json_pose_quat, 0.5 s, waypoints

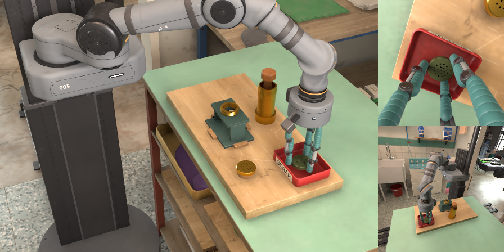R 438 494 54, 0 -1 -100, -37 -93 1, 48. Base. Camera 1286 -115 962, -74 27 -62, 36 93 -2
{"arm": {"position": [0.438, 0.494, 0.054], "rotation": [0.004, 0.982, -0.189, -0.001], "gripper": 0.048}, "base": [0.000, 0.000, 0.000]}

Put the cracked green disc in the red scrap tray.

{"arm": {"position": [0.438, 0.494, 0.052], "rotation": [0.006, 0.982, -0.189, -0.001], "gripper": 0.058}, "base": [-0.001, 0.000, 0.000]}
